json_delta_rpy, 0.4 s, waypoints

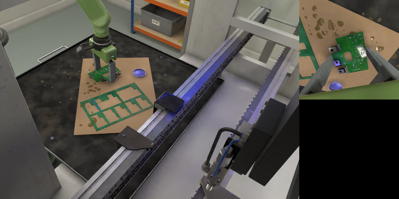R 355 241 13, 0 0 -100, -98 21 0, 89. Camera 918 -303 662, -37 59 -71, 81 58 6

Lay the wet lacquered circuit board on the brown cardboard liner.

{"arm": {"position": {"x": 0.8, "y": -0.6, "z": 2.2}, "rotation": {"roll": 0.1, "pitch": -0.1, "yaw": 0.0}, "grip": 0.96}}
